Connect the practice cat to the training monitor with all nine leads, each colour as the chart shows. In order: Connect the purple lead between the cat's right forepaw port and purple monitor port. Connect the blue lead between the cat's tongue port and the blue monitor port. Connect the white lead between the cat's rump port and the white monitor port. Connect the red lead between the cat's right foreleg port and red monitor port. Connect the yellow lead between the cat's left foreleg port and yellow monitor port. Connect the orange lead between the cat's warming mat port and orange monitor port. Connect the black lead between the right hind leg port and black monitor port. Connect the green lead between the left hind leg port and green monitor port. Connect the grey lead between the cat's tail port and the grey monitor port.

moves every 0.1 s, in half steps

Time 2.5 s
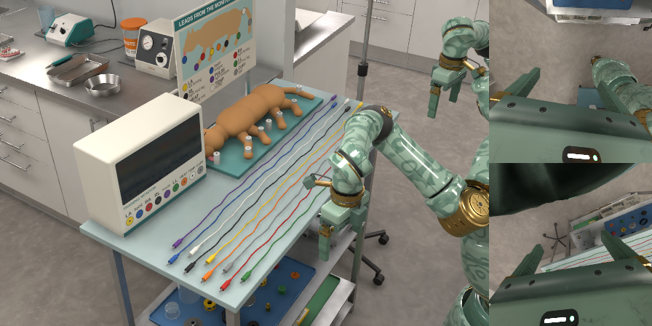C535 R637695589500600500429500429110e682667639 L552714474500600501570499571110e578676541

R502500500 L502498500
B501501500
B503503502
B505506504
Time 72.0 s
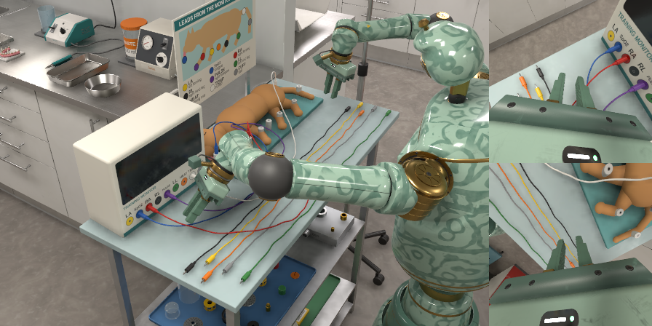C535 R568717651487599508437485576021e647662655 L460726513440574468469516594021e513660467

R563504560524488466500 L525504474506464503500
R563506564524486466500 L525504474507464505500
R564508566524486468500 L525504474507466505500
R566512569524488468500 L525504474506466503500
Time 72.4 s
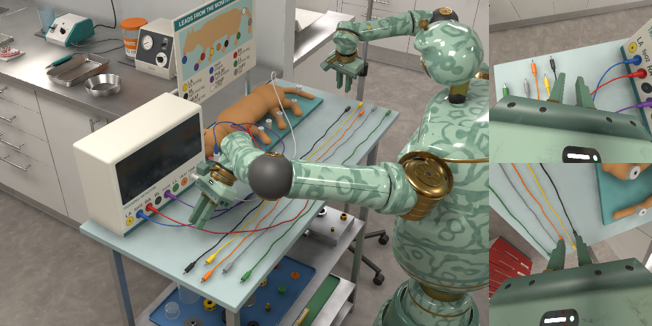C535 R583719666510596526426490566021e649658654 L466728507449574457443508582021e513661468

R567518571524488468500 L524506472506466503500
R567528575524488468500 L526510470506464503500
R567540577524488468500 L528514470506464503500
R560552570520490473500 L526516470506466503500
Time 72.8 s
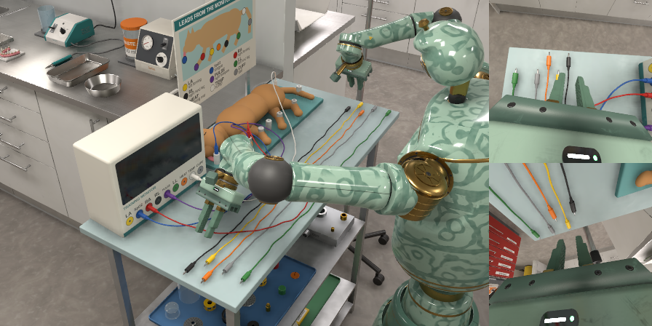C535 R597726681527587542419497558021e652658654 L471730501459576449424503565021e512662466

R548564556515492480500 L524520472506470503500
R529560536509496489500 L521522477505478503500
R515548518 L514524484
R505528505 L507518491
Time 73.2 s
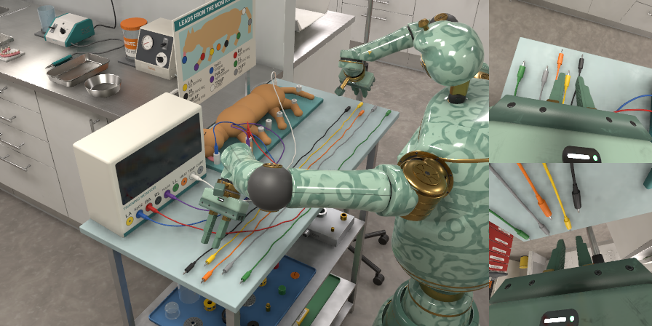C535 R602738688532582547417500556021e651663655 L475735497465577446416499554021e512665464

hold
L502500500
hold
hold
R502502500502500500497 L500502498500498500497
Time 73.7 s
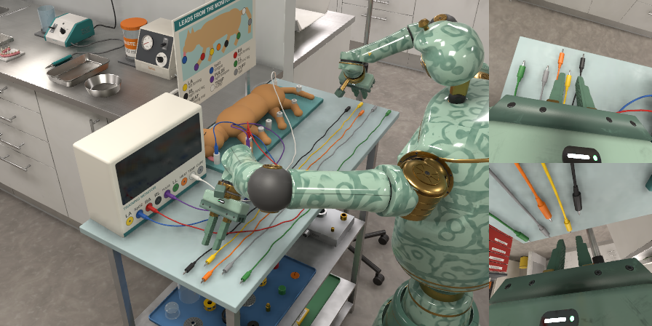C535 R602738688532582547417500556021e651664656 L475736497465577446416499555021e512665464

R502516502 L500516498
R502532502 L500532498500500498500
R502538502 L502538498
R502534500 L502532498
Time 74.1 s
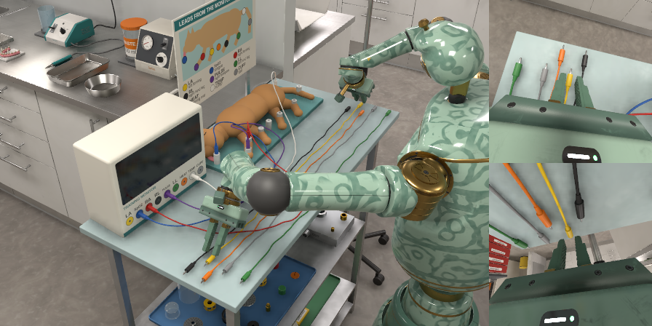C535 R603744688532582548417500556018e650666656 L475742496466577446416501554018e512668465

R500524500 L502524500
R500516500 L502516500
L500508500
R500502500
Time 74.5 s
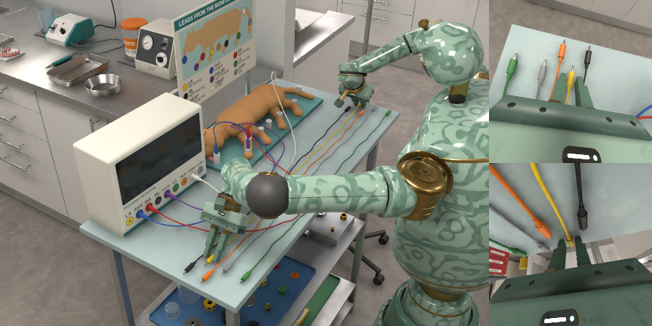C535 R603748689532582548417500556018e649668656 L475745496465577446416500554018e511671465

L502500500
R502500498500500500482 L502500500500500500482
hold
hold
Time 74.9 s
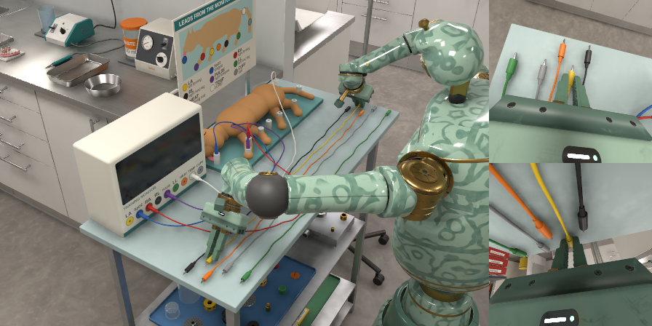C535 R603748688532582548417500556010e649669656 L475746496465577446416500554010e511671465

hold
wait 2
R500484500 L500486500
R497464496 L500472500500502500500
R490444487495502507500 L497464505498512500500
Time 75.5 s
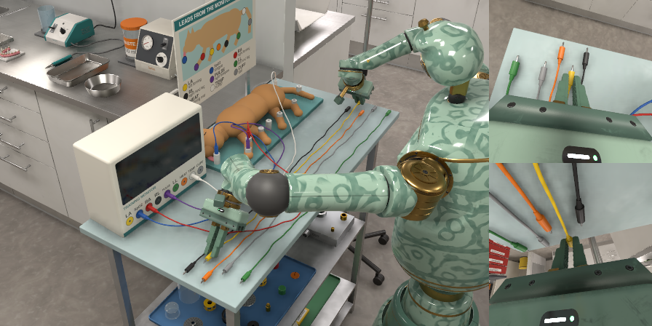C535 R602743688532582548417499556010e649667656 L475742497465577446417500555009e511669465

R482432474490506512500 L493464507496522499500
R471430464485508520500 L483468510494528499500
R459434455480512527500 L475474512494532499500
R453446450478512529500 L469478512494534499500
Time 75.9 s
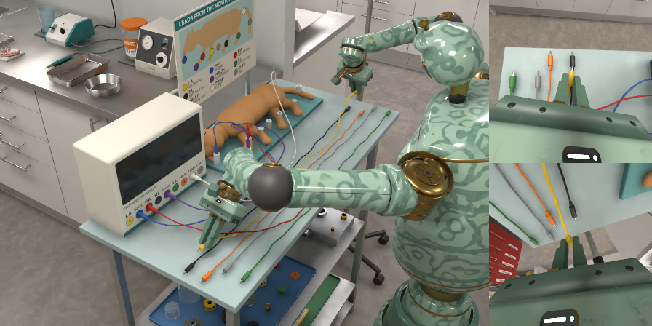C535 R596731681522590537421494561010e654662655 L471736499456575451428504570009e512665464

R453458452478512529500 L469482510494536499500
R453466452478512529500 L471486508494536499500e504502483
R453470452476512530500 L471488508494536499500
R451476454476512530500 L471490508494536499500
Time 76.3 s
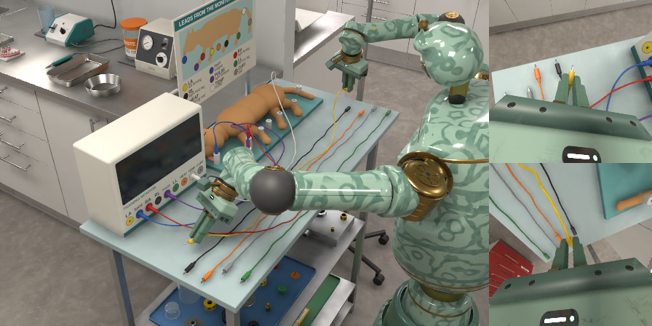C535 R584722670502598519430488570010e655662655 L464733501444573461452509587009e513664461

R451480456476512532500 L471490508494536501500
R453484456476512532500 L473492508494534499500
R453486456476512532500 L473492510494534499500
R451488456476512532500 L471494508494536499500
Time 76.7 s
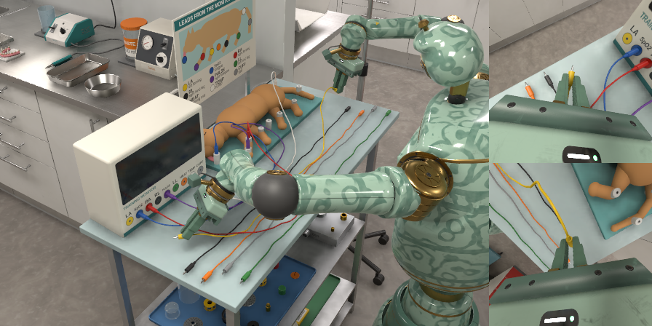C535 R574719661481598503439486578010e657665656 L458731503436572473475514596009e514664457

R450490459478512529500 L473494508494536499500
R449492457478514529500 L473494508494536499500
R448494457476512532500 L473496508494534499500
R448496457476512532500e502518502 L471496508494534499500
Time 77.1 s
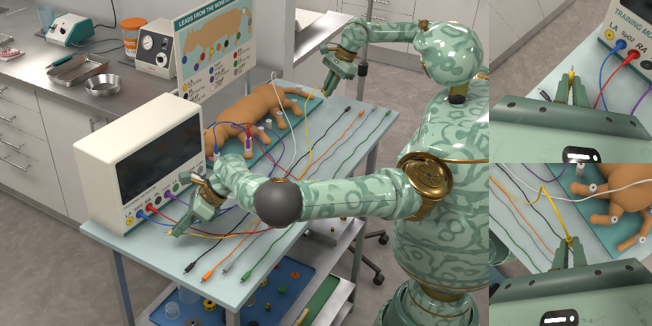C535 R563717652461591491450487586010e657670656 L452731505431571486500520598009e515665452

R446498457476512532500 L471496510494536499500
R441500456476512534500 L471496510494536499500
R439504456476512532500 L471498508494536499500
R435506455476512532500 L469496510496536499500
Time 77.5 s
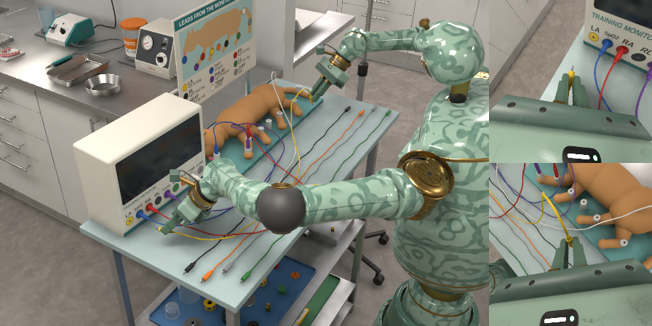C535 R551717643440578481460492591010e656674657 L445730507430572500526526593009e516665449

R431510455478512531500 L467496511496534499500
R421516457478514531500 L465498513494534501500
R414524460478512531500 L466500515494536499500
R415534471485508522500e441534494 L464502515496532499500
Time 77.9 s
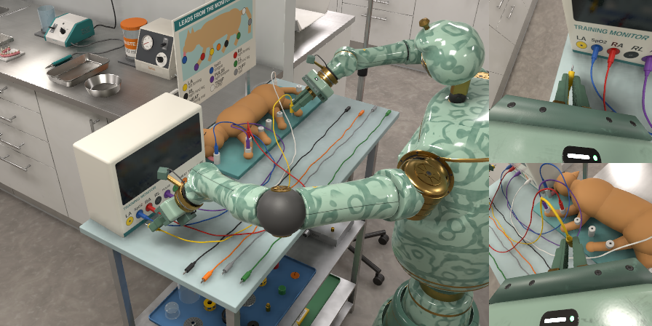C535 R534722634424561476469499595010e649682657 L438730509433573514549529582009e517667448

R423538485491506511500 L462502517496526499500
R443534496 L466502517498514500500
R466528505 L474500516
R487516506500500502500 L487500508
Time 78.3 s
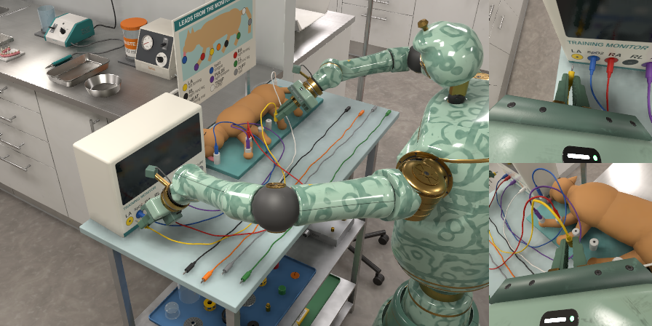C535 R523728634422558476471500596010e638686655 L431731513434573519556531577009e515668453

hold
hold
hold
hold
L502500500500502500500
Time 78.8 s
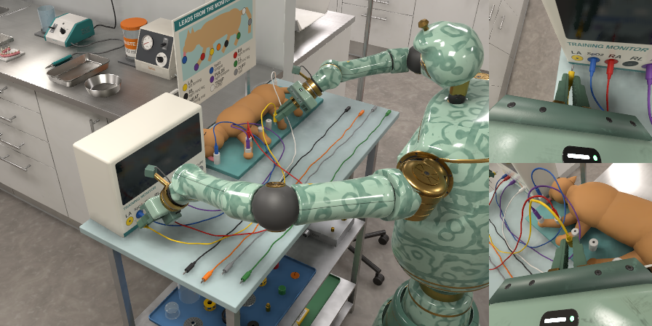C535 R523728634422557476471500596010e637687655 L431731513434573519556531577009e514668453

hold
L500500500500500500500
L500498500
hold
R498498498 L500500500
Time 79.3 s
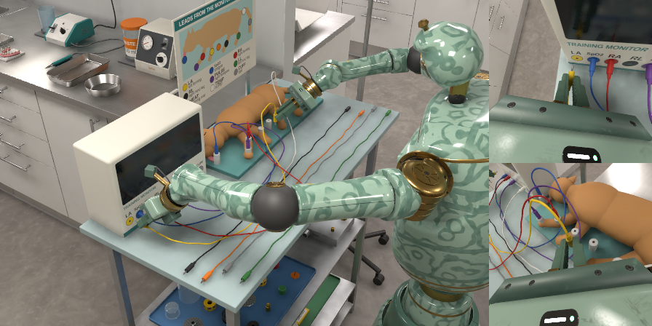C535 R523728634422558476471500596010e637687655 L431731513434573519556531577009e514668454

R481500497 L497506505
R461504497 L493514509
R451506497 L490518512
R455502496 L490518512500502500500
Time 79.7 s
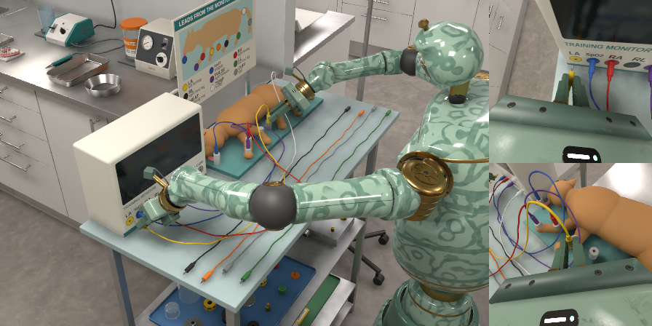C535 R516729634422558476470500595010e631688653 L429733515434573519556531577009e513670456

R469500496 L491510509
R484500498 L491504507
R494506499 L491502509
R498510502 L489500510
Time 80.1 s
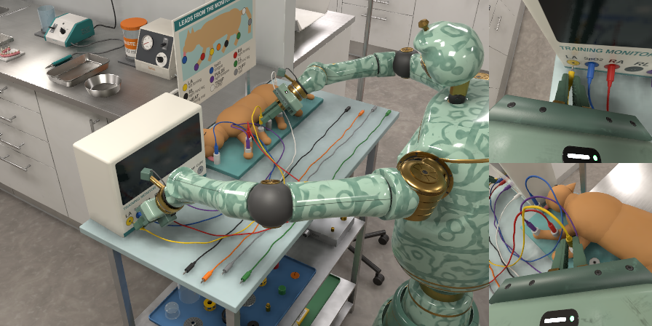C535 R511730633422558476471500596010e626689651 L427735516435573519557531576009e512671460

R502514500 L489498510
R502512500 L491498507
R502516498 L493500507
hold
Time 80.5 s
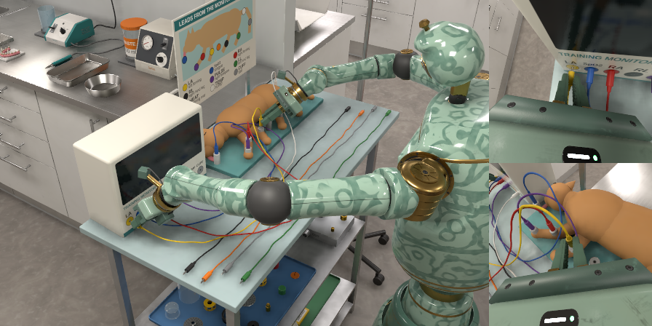C535 R511732633421557476471499596010e626690651 L426735518435573519557531576010e512672462

hold
hold
R502514500 L493500507
R502518500 L491500507
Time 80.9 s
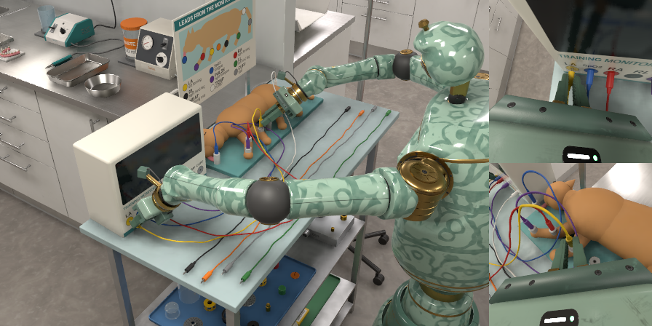C535 R511732633421557476471499596010e626691651 L425735518434573519557531576010e511672463

R502524500 L487500510
R500530500 L484500512
R500532498 L484500512
R500530498499500494500 L484500512
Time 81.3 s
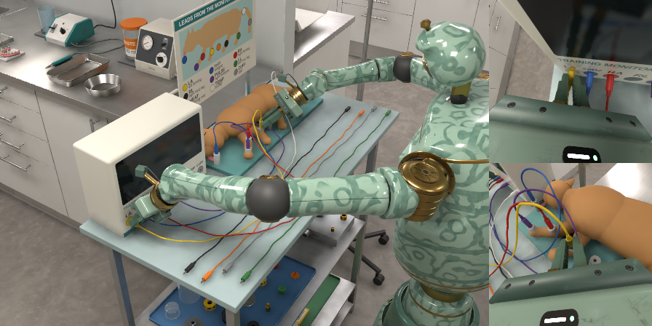C535 R511734633420555476471499596010e626693650 L424735519435574519557531576010e511673465

L489500510
hold
hold
R500510498 L496500503
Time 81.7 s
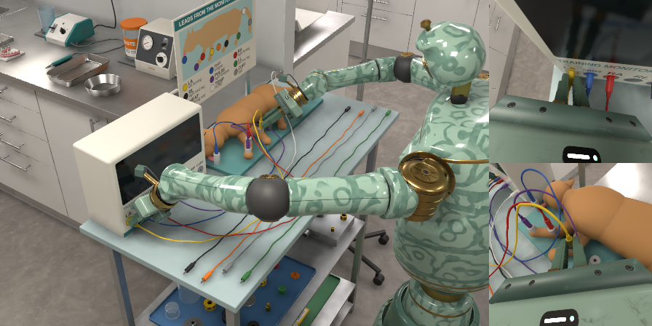C535 R511734633420555477471499596010e626693650 L424735519435574519557531576010e511673466

R500496498 L504500497
R502494498 L506500497
hold
R502494500
L504500499500500500500
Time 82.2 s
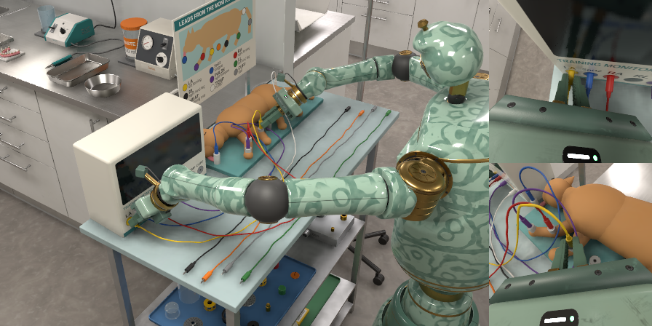C535 R511734633422558477471500596010e626691651 L424735519434573519557531576010e511672464

hold
hold
R502498500
hold
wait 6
